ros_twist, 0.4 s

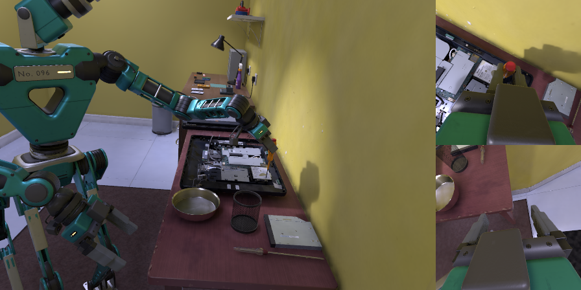R 582 -27 86, 48 57 -67, 72 -69 -6, 94. L 546 560 167, 31 63 -71, 90 -45 0, 24. Camera 1057 -265 549, -63 68 -38, 71 70 8

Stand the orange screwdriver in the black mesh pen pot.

right_twist: {linear: {x: 0.000, y: 0.000, z: 0.000}, angular: {x: 0.00, y: 0.00, z: 0.00}}
right_gripper: {position: 0.094}
left_twist: {linear: {x: 0.007, y: -0.001, z: -0.003}, angular: {x: 0.01, y: -0.02, z: 1.14}}
left_gripper: {position: 0.000}
